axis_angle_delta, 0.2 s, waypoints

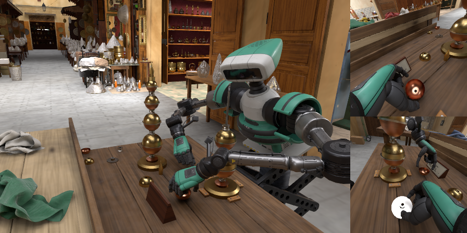R 415 -58 35, -38 25 -89, 51 86 2, 23, tips 15 20 124, 15 73 126, 7 43 74, -10 40 66, -22 39 60. L 559 125 47, -15 -40 -91, -94 34 0, 50, tips 15 -2 125, 15 -91 126, 7 -44 74, -10 -40 66, -21 -39 59. Base. Camera 950 877 578, -41 -87 -29, -91 42 2

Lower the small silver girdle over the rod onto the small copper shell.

right position: 0.0 0.0 0.0; gripper: 2.3; thumb: 0.0 0.0 0.0; index: 0.0 0.0 0.0; middle: 0.0 0.0 0.0; ring: 0.0 0.0 0.0; little: 0.0 0.0 0.0
left position: -0.3 -0.8 -1.6; rotation: 0.89 0.46 0.00 0.5; gripper: 5.0; thumb: 0.0 0.0 0.0; index: 0.0 0.0 0.0; middle: 0.0 0.0 0.0; ring: 0.0 0.0 0.0; little: 0.0 0.0 0.0
base: 0.0 0.0 0.0
